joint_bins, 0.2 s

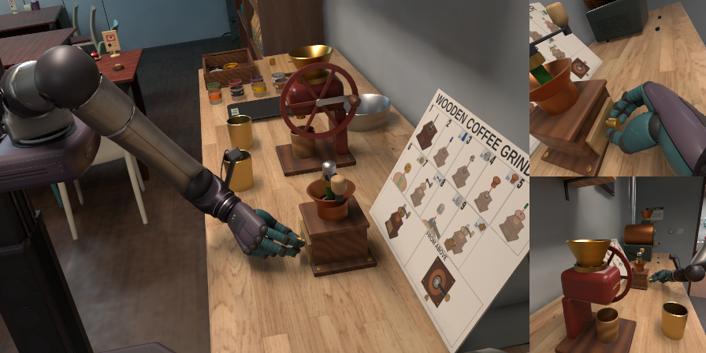R joints 61 75 35 107 11 -66 27, 558 -301 949, 82 -6 -57, -3 -100 6, 14, tips 15 33 124, 23 63 125, 6 61 125, -9 41 58, -20 38 54. Torso joints 834. Base. Camera 460 -1157 1555, 6 88 -47, 98 -13 -12

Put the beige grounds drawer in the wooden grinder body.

129 128 128 129 127 127 129 42 127 116 131 129 135 130 128 135 130 128 128 128 128 128 128 128 128 128 128
